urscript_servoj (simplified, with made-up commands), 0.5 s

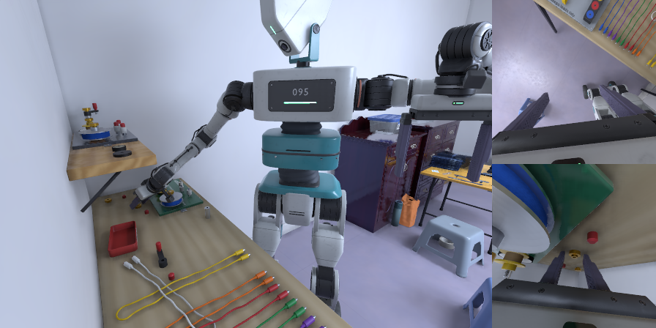R joints -40 40 22 101 -3 -83 105, 149 -700 20, -18 -74 -64, 97 -23 0, 46. L joints 99 72 -79 123 -76 105 -127, 349 311 318, 0 0 -100, 0 -100 0, 128. Torso joints 389. Base. Camera 935 51 515, -91 -27 -32, -28 96 -3
right: servoj([-0.6894, 0.7007, 0.3884, 1.7682, -0.0591, -1.4436, 1.8335])
right: rq_move(164)
left: servoj([1.7302, 1.2622, -1.3752, 2.1539, -1.3330, 1.8311, -2.2132])
left: rq_move(0)
set_torso([0.389])
set_base([0.000, 0.000, 0.0000])

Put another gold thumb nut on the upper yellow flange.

right: servoj([-0.6866, 0.7005, 0.3856, 1.7685, -0.0604, -1.4468, 1.8338])
right: rq_move(219)
set_base([0.000, 0.000, -0.0003])
